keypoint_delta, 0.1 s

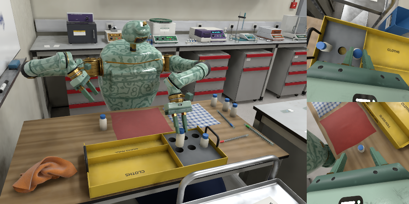R -270 477 1003, 57 82 -1, -3 1 -100, 71. L 146 530 811, 19 82 -54, -94 -1 -33, 26. Base. Camera 1462, 2 44 90, 100 -5 0

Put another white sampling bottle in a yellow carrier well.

R500500500 L503513494504499501495499498
